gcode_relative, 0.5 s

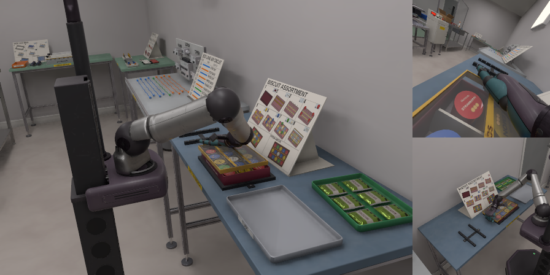R 394 211 838, -25 35 -90, -4 93 37, 0, tips 64 97 78, 23 47 60, 5 46 57, -12 43 52, -29 45 53. Base. Camera -31 -1223 1460, 25 91 -34, 95 -29 -7

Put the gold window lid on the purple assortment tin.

G91 G1 X-0.1 Y1.3 Z-2.9
M100 (index) -0.2 5.6 26.7
M100 (middle) 0.0 5.4 30.2
M100 (ring) 0.1 6.0 33.5
M100 (little) 0.1 3.2 17.9
